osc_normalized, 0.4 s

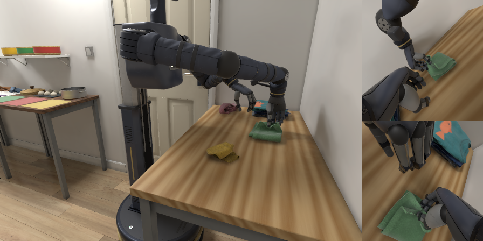R 558 78 848, -5 -48 -87, 10 87 -48, 4, tips 16 39 122, 21 58 124, 3 59 124, -13 55 121, -28 58 109. L 437 153 892, 13 -4 -99, -96 25 -14, 28, tips 15 -25 124, 21 -68 125, 4 -68 125, -12 -69 121, -28 -71 109. Base. Camera 513 -878 1172, -36 87 -32, 93 38 -2

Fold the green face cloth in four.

[0.001, 0.002, -0.035, 0.092, -0.010, -0.013, 1.00, 0.000, 0.000, 0.000, 0.000, 0.000, 0.000, 0.000, 0.000, 0.000, 0.000, 0.000, 0.000, 0.000, 0.000, 0.000, 0.000, 0.000, 0.000, 0.000, 0.000, 0.000, 0.42, 0.000, 0.000, 0.000, 0.000, 0.000, 0.000, 0.000, 0.000, 0.000, 0.000, 0.000, 0.000, 0.000, 0.000, 0.000, 0.000, 0.000, 0.000]
